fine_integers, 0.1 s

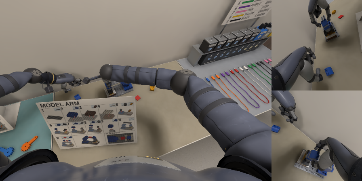R 537 192 125, 0 0 -100, 90 43 0, 40, tips 13 18 124, 22 73 126, 5 74 125, -10 42 58, -22 41 52. L 508 404 95, 0 0 -100, -71 70 0, 22, tips 16 -21 106, 17 -73 108, 6 -44 74, -10 -40 66, -21 -39 60. Base. Head 2 57. Camera 120 2 692, 54 2 -84, 3 -100 0
53707,19160,12520,16739,26558,42,4025,1334,1809,12407,2193,7290,12567,461,7378,12489,-989,4190,5776,-2211,4093,5229,50839,40381,9472,12090,-28960,-1,2244,1623,-2074,10621,1655,-7279,10776,610,-4356,7403,-965,-4028,6581,-2135,-3931,5958,0,0,0,294,9994

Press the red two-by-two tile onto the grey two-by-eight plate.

53711,19181,12857,16736,26557,43,4318,1447,1741,12401,2277,7570,12561,569,7563,12483,-992,4061,6278,-2102,3896,5733,50825,40366,9446,12088,-28959,-3,2209,1689,-2102,10697,1656,-7285,10772,611,-4358,7414,-970,-4028,6594,-2142,-3971,5946,-2,0,0,292,9995
